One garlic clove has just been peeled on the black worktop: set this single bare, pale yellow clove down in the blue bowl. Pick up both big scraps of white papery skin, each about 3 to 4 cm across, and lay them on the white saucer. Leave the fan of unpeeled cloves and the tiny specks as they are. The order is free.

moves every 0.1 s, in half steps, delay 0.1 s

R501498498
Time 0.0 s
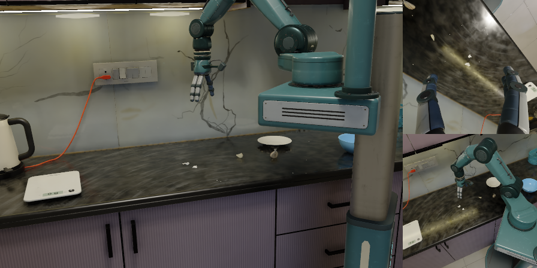C516 R500562587500600500450500413106t500437622i510562623m490562623e538471559

R501502498
R501514498e500514500
R501526498e500528500
R501536498e500538500
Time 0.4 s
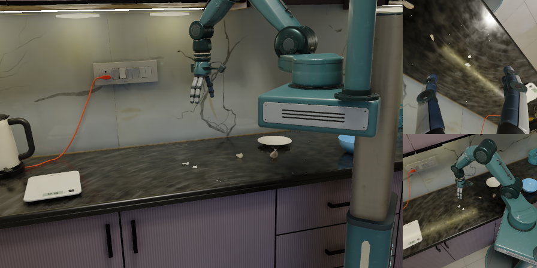C516 R500564587500600500450500413106t500437622i510562623m490562623e537472559

R501546498e497542503
R503548497e496542502
R503540497e500540500
R501536498e500540500
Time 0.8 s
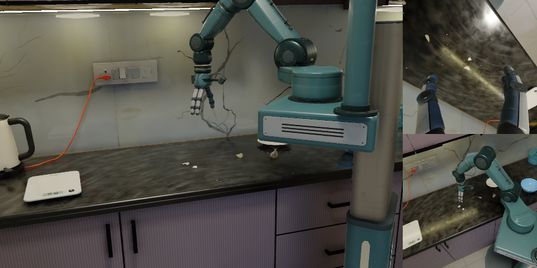C516 R500574587500600500450500413106t500437622i510562623m490562623e537481560

R503538500e500540500
R501538498e500540500
R501538498e500540500
R501538498e500540500
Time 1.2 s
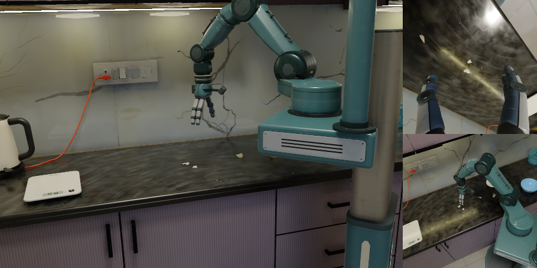C516 R500583587500600500450500413106t500437622i510562623m490562623e537490560

R501538498e500540500
R501538498e500540500
R501538498e500540500
R501536498e500538500
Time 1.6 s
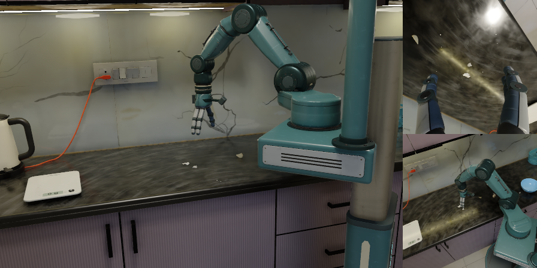C516 R500592587500600500450500413106t500437622i510562623m490562623e537499560

R501532498e501536498
R501522498e504532495
R501510498
hold
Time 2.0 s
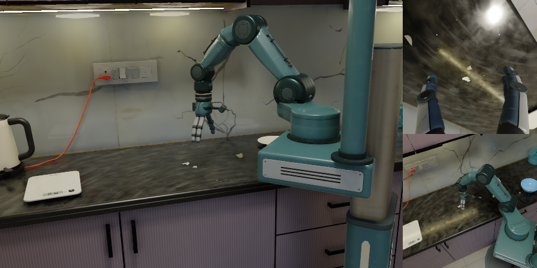C516 R500598587500600500450500413106t500437622i510562623m490562623e538507559

hold
hold
hold
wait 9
R519506512t500503500i500497500m500497500
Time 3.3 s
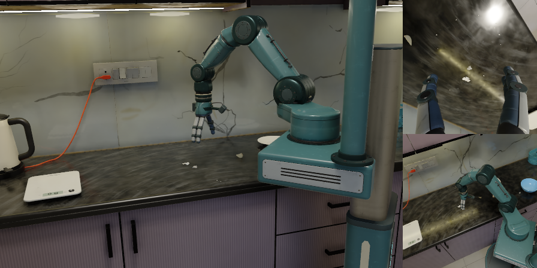C516 R500598587500600500450500413106t500437622i510562623m490562623e538508559

R536516526500502500500t500512500i500489500m500489500
R551524542499504502500i500488500m500488500
R562530554499506502500t500510499i500490499m500490499
R569534558500506500500t500507499i500490499m500490499
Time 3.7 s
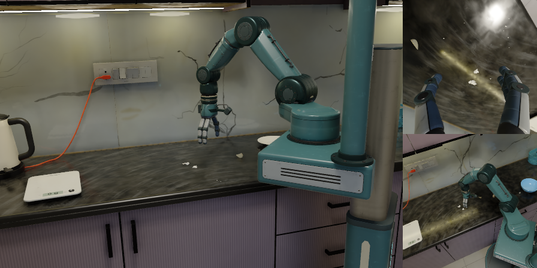C516 R506601592500600499449499414092t500446623i510553624m490553624e541509563

R570536559500506500500t500506500i500489495m500489495
R572536560499508502500t500506500i500488491m500488491
R572536560500508503500t500506498i500487487m500487487
R572540558502508501500t500507494i500489490m500489490
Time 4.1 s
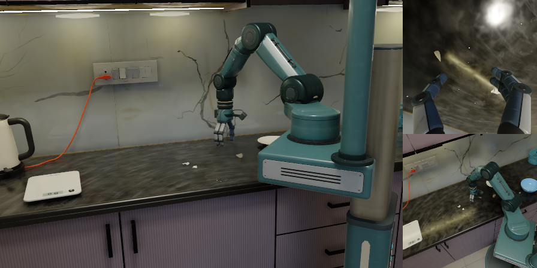C516 R522610606499600498444498417070t500454622i510538619m490538619e548514573

R566544552500506500500t500508491i500489494m500489494
R545546537500504500500t500511488i500497498m500497498
R525546520t500510491i500495499m500495499
R510528506t500508495i500497500m500497500
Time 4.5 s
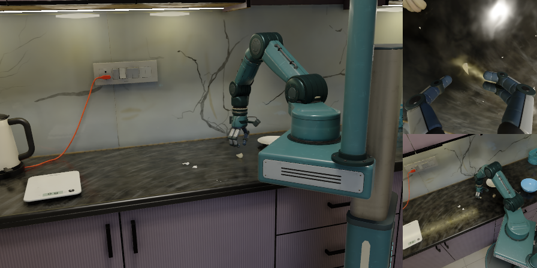C516 R535619617498600497440497420046t500465613i510526609m490526609e554522582

R503508500t500506498
Rt500501502i500499500m500499500
Rt500504500i500499500m500499500
hold
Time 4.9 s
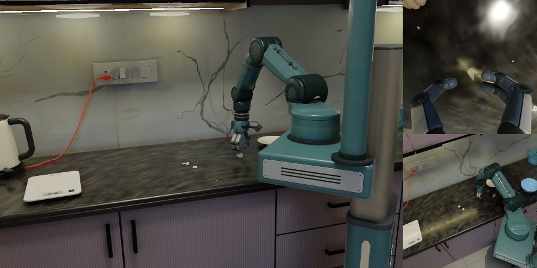C516 R536623618498600498440497420035t500473608i510523609m490523609e554524584

Rt500503499
R500496497
R500496494
hold
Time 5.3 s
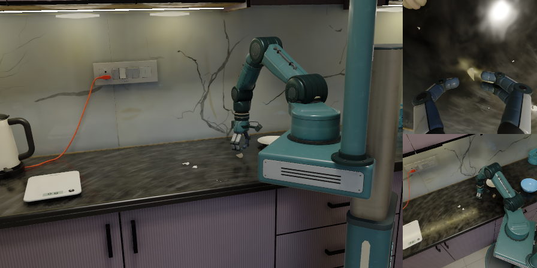C516 R536623618498600498440497420032t500476608i510523609m490523609e554524584

hold
hold
R500514497
R498528496
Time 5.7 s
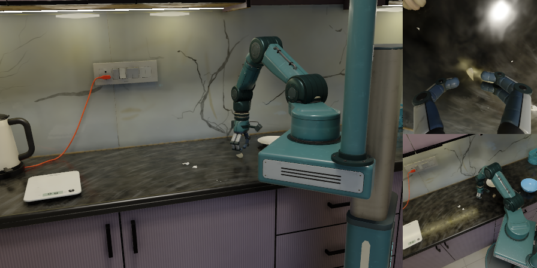C516 R536623618498600498440497420032t500476608i510523609m490523609e554524584

R497526497
R498520499
R500516497
R501512496
